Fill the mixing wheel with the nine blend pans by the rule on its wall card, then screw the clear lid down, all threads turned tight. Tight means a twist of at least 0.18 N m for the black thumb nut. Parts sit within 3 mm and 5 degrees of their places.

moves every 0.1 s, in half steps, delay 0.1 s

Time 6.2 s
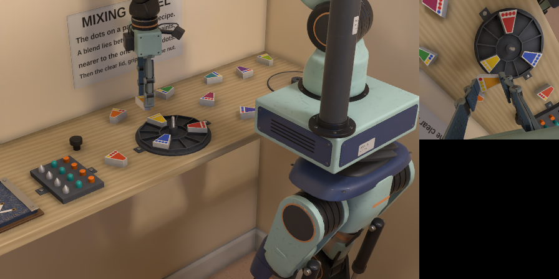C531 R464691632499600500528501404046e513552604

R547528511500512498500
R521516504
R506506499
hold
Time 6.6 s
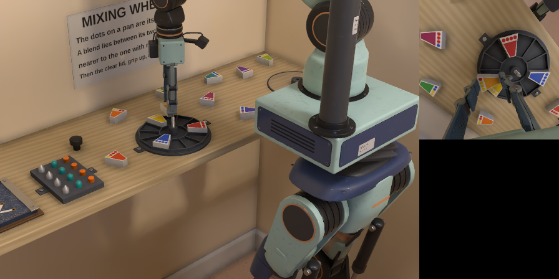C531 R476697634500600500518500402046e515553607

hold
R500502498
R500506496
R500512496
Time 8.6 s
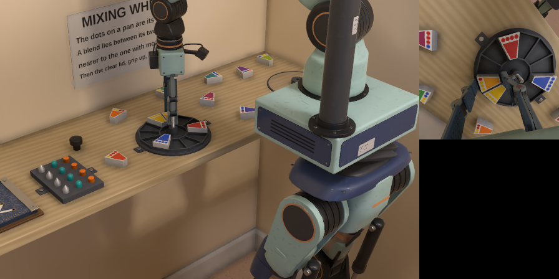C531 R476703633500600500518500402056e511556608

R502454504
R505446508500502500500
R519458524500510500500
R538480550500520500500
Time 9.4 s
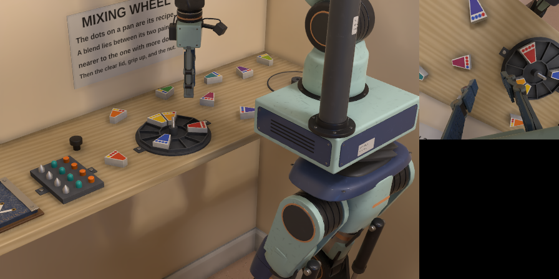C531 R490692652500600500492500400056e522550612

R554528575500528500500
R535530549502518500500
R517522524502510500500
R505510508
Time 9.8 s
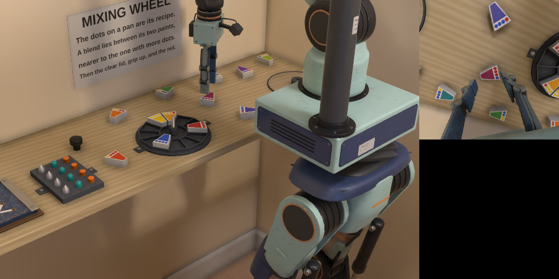C531 R501698666500600500473500404056e526555622

hold
hold
hold
R498502498
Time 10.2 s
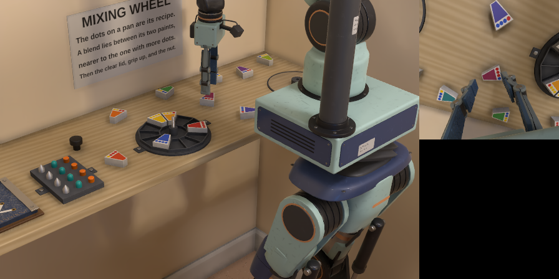C531 R501699667500600500472500404056e525556623

R497506494
R497512492
R497518492500502500500
R497520494
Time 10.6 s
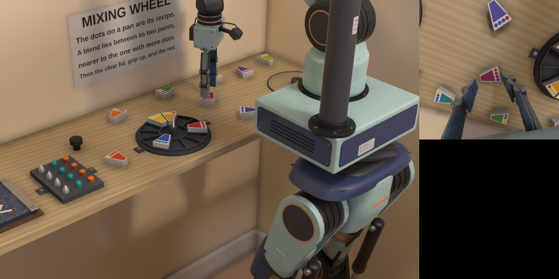C531 R501700665500600500472500404056e525557623

R500518498
R500514500
R500510502
R500506500
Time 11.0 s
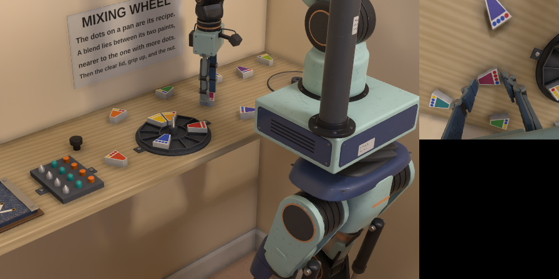C531 R500704665500600500471500404056e523559625

R500502500500500500485
hold
hold
hold
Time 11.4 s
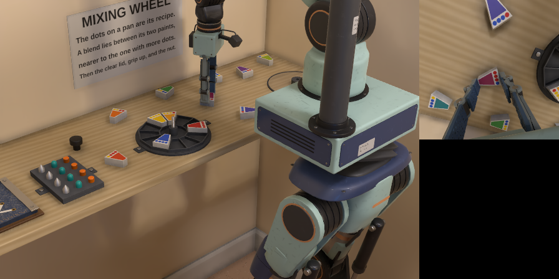C531 R500705665500600500471500404046e523559625

R500498500500500500491
R500482500
R500460498
R499438494500494500500
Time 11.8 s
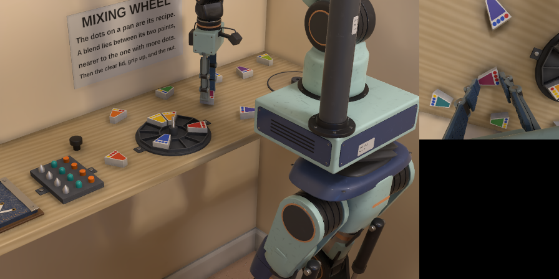C531 R500702665500600500471500404046e523558624

R498426484500486500500
R494444458500466498500
R488470429500442498500e522466463
R483490401500418498500e520470466
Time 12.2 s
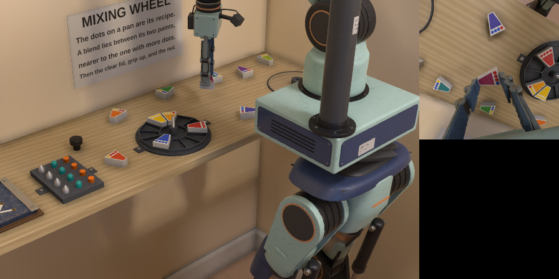C531 R499689658500600501490501400046e528549615

R482498385500404498500e514474464
R481502375500400498500
R481506377498400498500
R481522383498404500500
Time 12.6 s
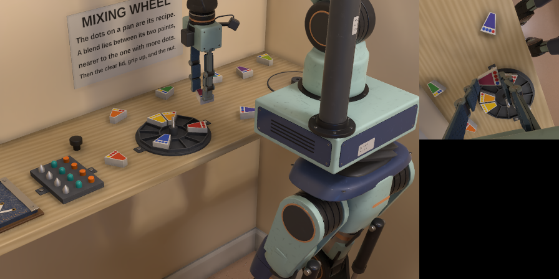C531 R496689633500600501559501419046e531543607

R481538399498416500500
R486540425498438500500
R491530453498464500500
R498516480498484500500
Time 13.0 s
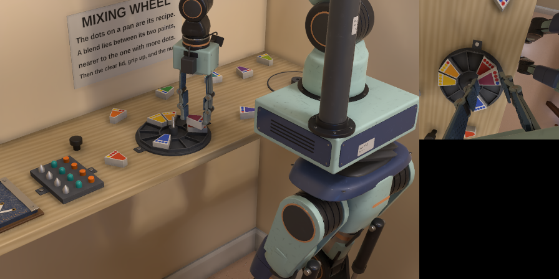C531 R492696614500600501593500463046e525544603

hold
hold
hold
R500508500
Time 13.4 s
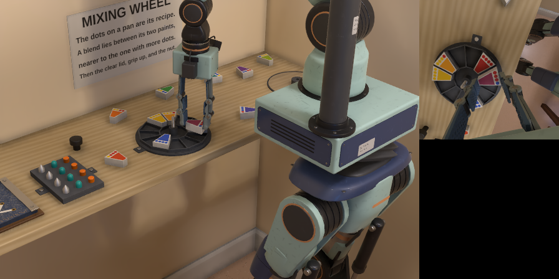C531 R492697613500600500594500467046e524545603

R500514498
R500518498
R500518500
R500516500
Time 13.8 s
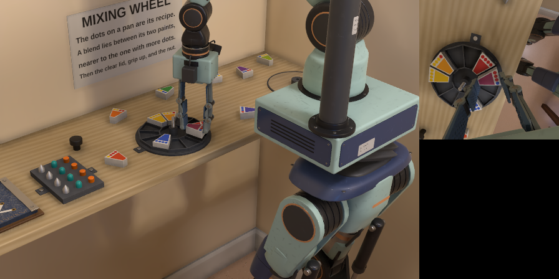C531 R492700612500600500594500467046e521547604

R500514500
R500510500
R498508500
hold
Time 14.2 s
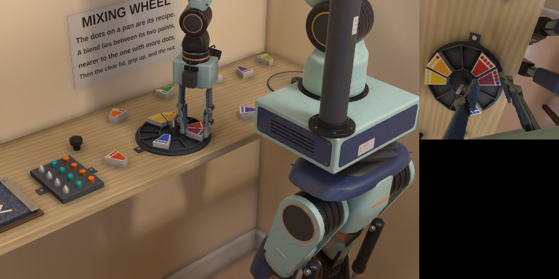C531 R492703612500600500594500467046e518549604

R500502500
hold
hold
R500502500500500500510
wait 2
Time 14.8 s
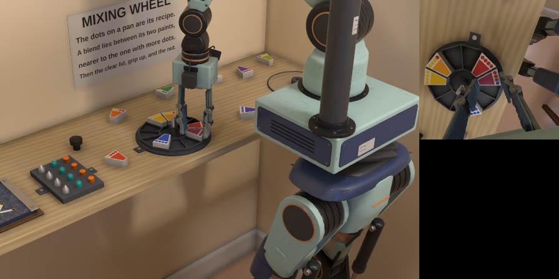C531 R492703612500600500594500467049e518549605

hold
R502488500
R502470500
R503454506502502500500
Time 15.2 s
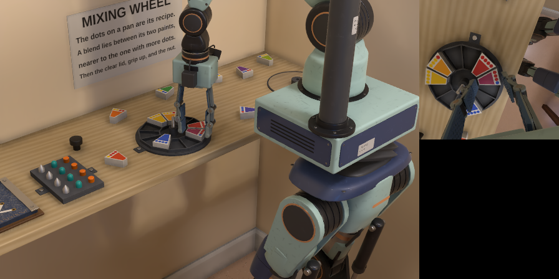C531 R492701612500600500594500467056e518549604

R506444515
R514456539500506500500
R526478574498512500500e546494537
R535496601498516500500e538508556
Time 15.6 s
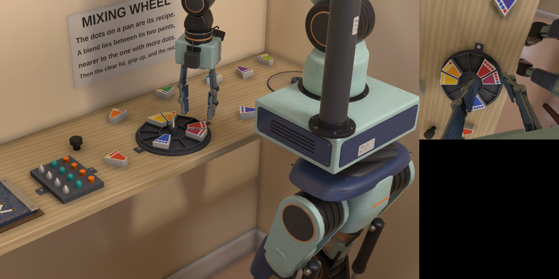C531 R495692618500600501593501463056e528542602

R543500618500520500500e536512558
R545500622500522500500e536516554
R546500626502522500500e534520555
R546500628502520500500
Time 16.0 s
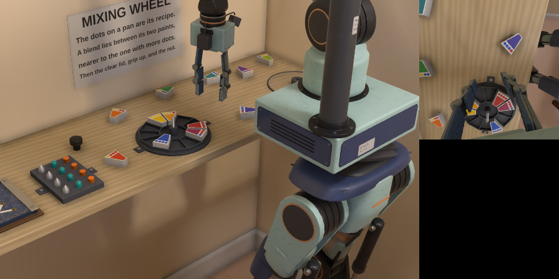C531 R504691644500600500586500449056e537545615

R545498624502520498500
R548498626502522498500
R548500626502520500500
R545500624502520502500
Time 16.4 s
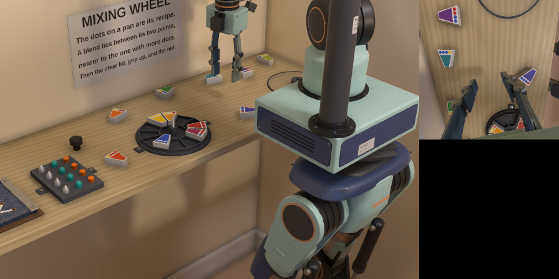C531 R513691672500600500577500436056e544550627

R546500626502522500500
R543508618502520500500
R542520610502518500500e522560556
R534528591502516500500
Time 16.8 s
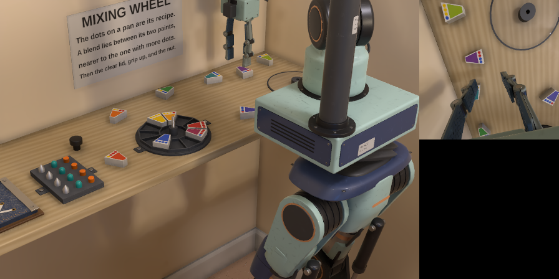C531 R523692698500600500567500426056e548560638

R523528560502510500500
R509520529502504500500
R501510510
hold
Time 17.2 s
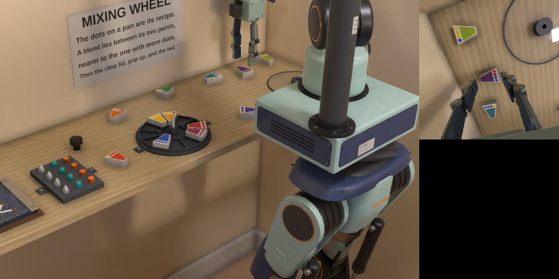C531 R527698710500600499562499421056e551571647

hold
hold
R498502498
R495506494
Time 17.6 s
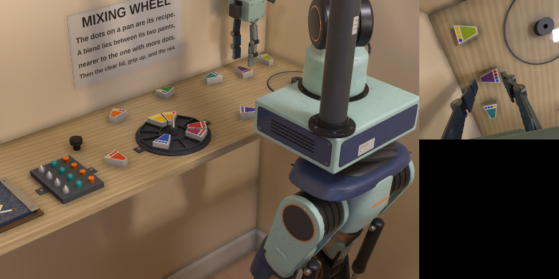C531 R527698710500600500562500421056e551571647

R493514495
R493520495
R498524496500502500500
R500522498
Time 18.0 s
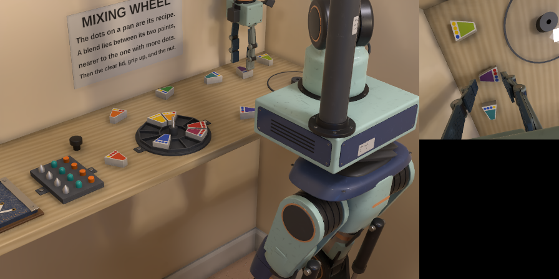C531 R526701708500600500562500421056e550572647

R500516500
R500512502
hold
R500504500500500502485
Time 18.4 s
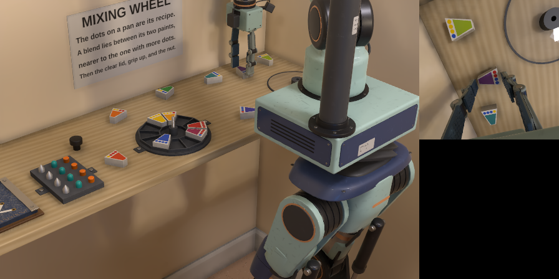C531 R526705708500600500561500421056e549574649

hold
hold
hold
R500496500500500500491
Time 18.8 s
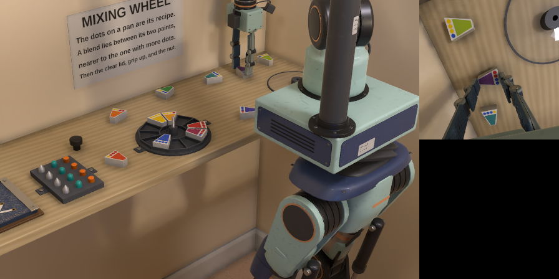C531 R526705708500600500561500421046e550574649

R500480500
R500460498
R497438488
R491426473
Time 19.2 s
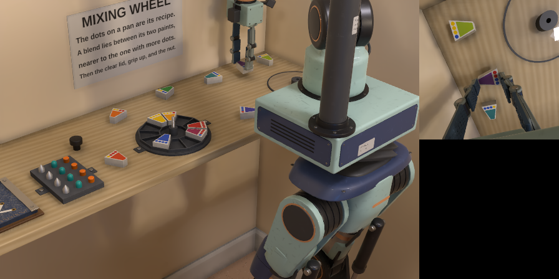C531 R526699708499600500561501421046e550572647

R478442444500498498500
R467470413
R456490392
R453496378498498500500e480452446
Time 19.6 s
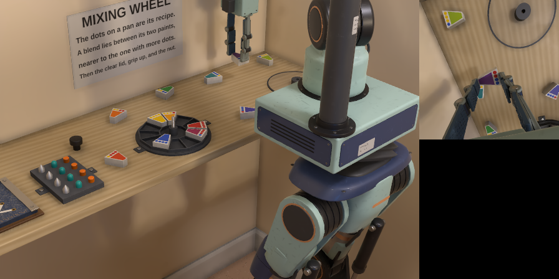C531 R520688693500600501562501421046e548559637

R452500374e480458446
R452502374498498500500e474464444
R450502375e470468445
R450500375498498500500
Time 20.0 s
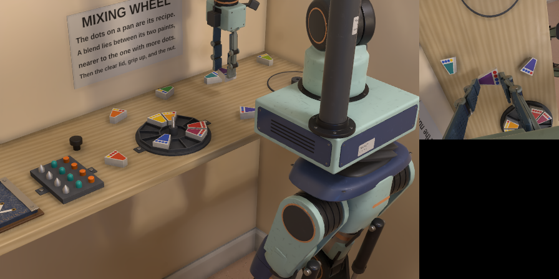C531 R510688666500600501563501422046e543549624

R452500374
R452502374498498500500
R452502372
R450500371498498500500
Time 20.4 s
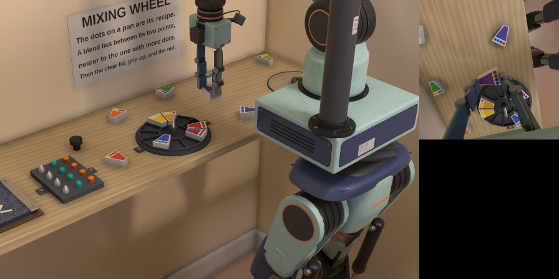C531 R500688638500600501564501423046e535543611

R452502374498498500500
R455508384
R464522409496498500500
R477538436
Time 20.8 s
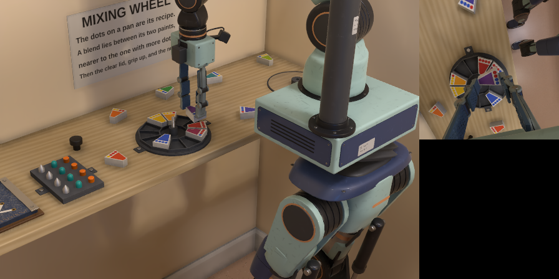C531 R490690612500600502565501424046e527541597

R489538469
R497528490e479516512
R500516498e491510513
hold
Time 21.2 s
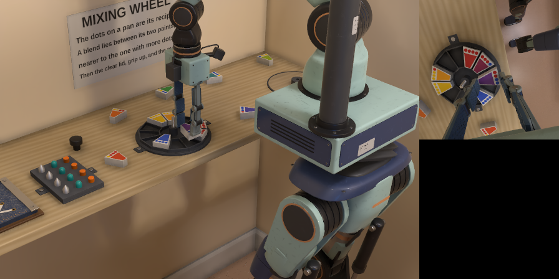C531 R488697606500600500565500424046e519545596

hold
hold
R500506502
R498514502
R498518502
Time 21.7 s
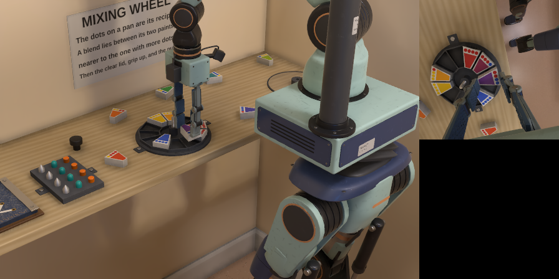C531 R488697606500600500565500424046e519546597

R498518502
R500514500
R500512500
R500510500
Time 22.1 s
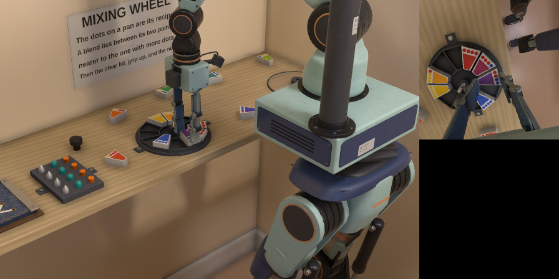C531 R487701606500600500565500424046e515548598

R500510500
hold
hold
R500502500500500500510
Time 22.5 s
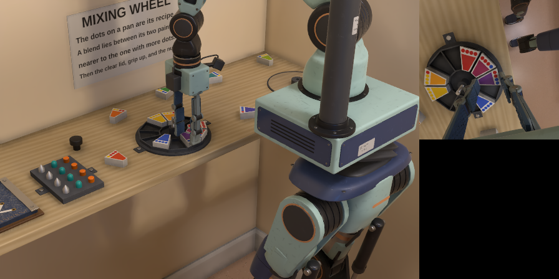C531 R488703606500600500565500424046e514549598

hold
hold
hold
R500496500
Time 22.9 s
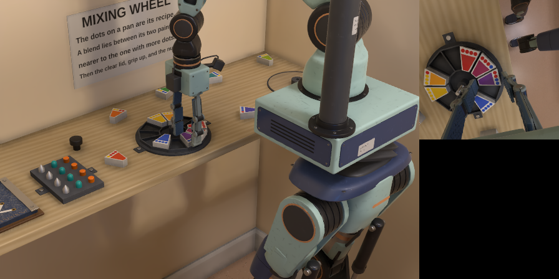C531 R488703606500600500565500424056e513550598

R500480500
R500462502
R508448515
R518446536500502500500
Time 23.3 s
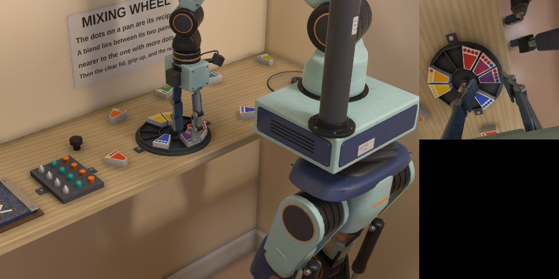C531 R487699607500600500565500424056e517547597

R531466567
R544488596500502500500
R555500615
R557500621500502498500e543510566
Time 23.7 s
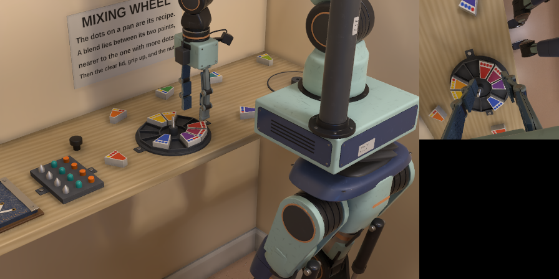C531 R494691620500600500564501423056e528542602

R557500623e545512564
R559500622502502500500e542514558
R559500622502504500500e542518556
R559498622
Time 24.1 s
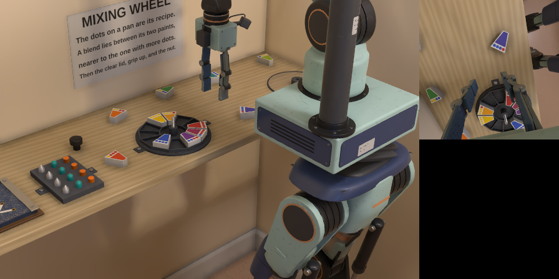C531 R506691646500600500563500422056e538545616

R560498624502502500500
R560500624502502500500
R559500622
R557500621502502500500
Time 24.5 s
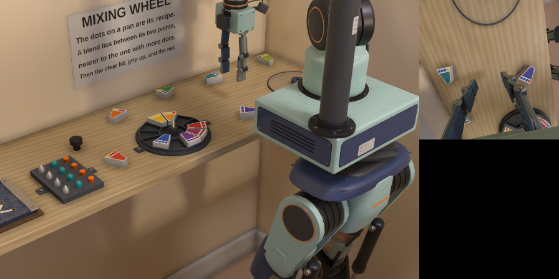C531 R519691673500600499562500421056e547551629

R557498621502504500500
R559500620e536548550
R559500620502502500500e536556552
R557502621e530564551
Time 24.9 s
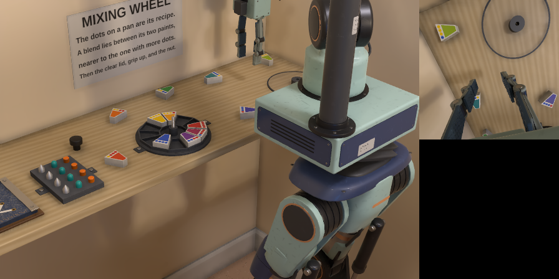C531 R530691697500600499560500420056e555561640

R555512615504502500500e524574552
R549524603504504500500e519582548
R536530575
R521526546
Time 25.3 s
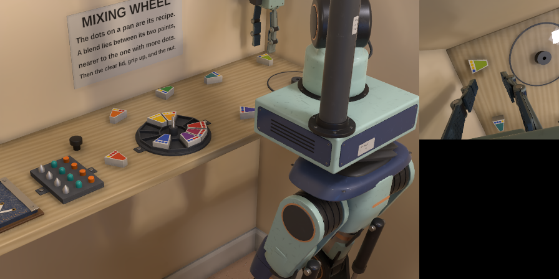C531 R543694725500600499559500419056e561578652

R509514523
hold
hold
hold
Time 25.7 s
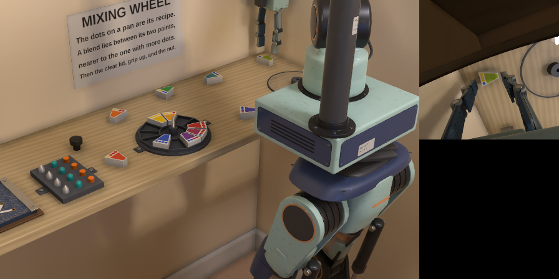C531 R546697731500600500559500419056e561585655

R498504498
R494510497
R492516497500502500500
R494522497
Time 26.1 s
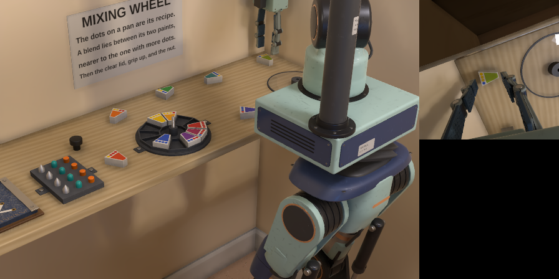C531 R546698731500600501559501419056e561585655

R498524498
R500522498
R498518500
R498512500
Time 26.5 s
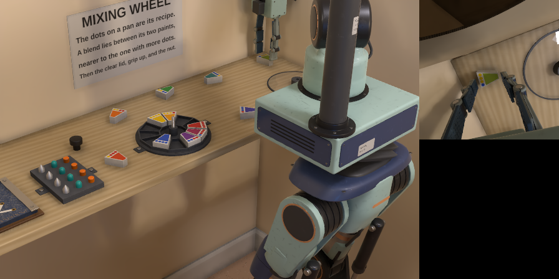C531 R545703730500600501558501419056e560588656

R500506502
R500502500500500500485
R500502500
hold
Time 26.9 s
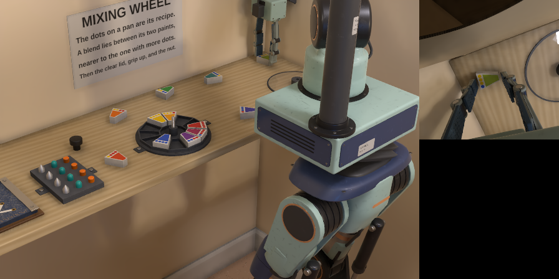C531 R545705730500600500558500419055e560589657

hold
R500498500500500500491
R500480500
R500460500
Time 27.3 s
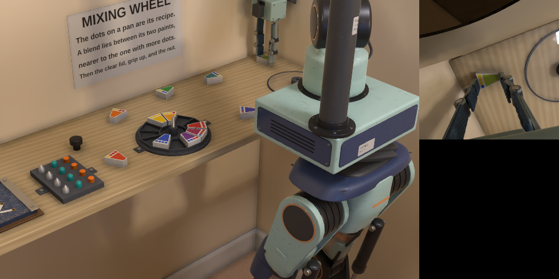C531 R545705730500600500558500419046e560589657

R500436500
R498426496
R490440485498498500500
R476468468498496500500
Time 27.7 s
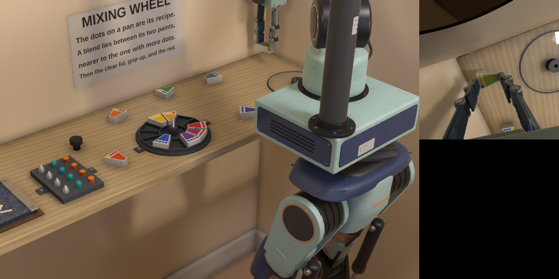C531 R544692730500600501558501418046e560581654

R456490444500490498500
R437496418500486498500e480442464
R425500403500484500500
R420500396498484500500
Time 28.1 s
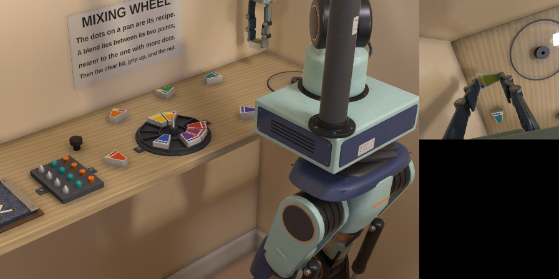C531 R536688719500600501563501423046e557570647

R420500396498484500500
R420500396498482500500
R420500394498482500500
R420502396498484500500e466470461
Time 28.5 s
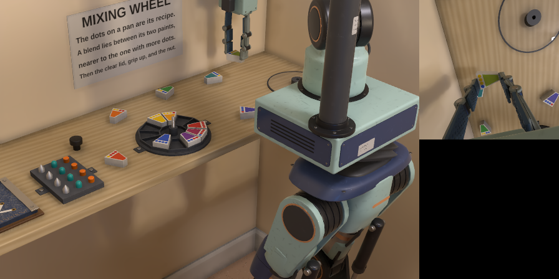C531 R518688695500600501573501432046e549559637

R420502396498482500500e466476463
R418500394498482500500e462478462
R418500394498484500500
R418500392498482500500
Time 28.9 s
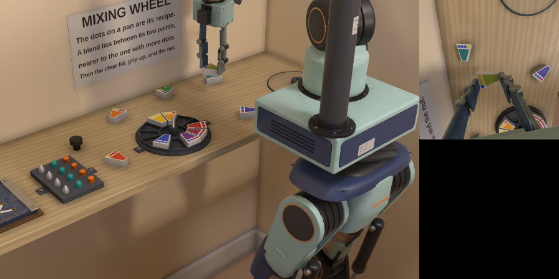C531 R501688672500600501581501442046e541553628

R420500394498482500500
R420500396498484500500
R420504392498484500500
R420508392500482500500e452504467
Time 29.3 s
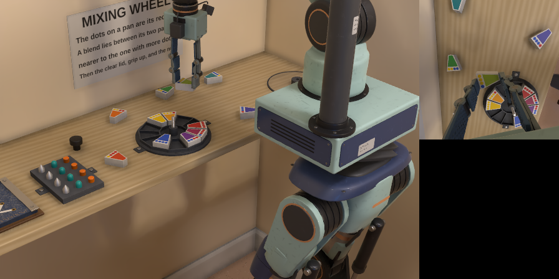C531 R484688649500600501588500453046e530550619

R425524401500482500500
R435538414498486502500
R451538437498490502500
R472528465
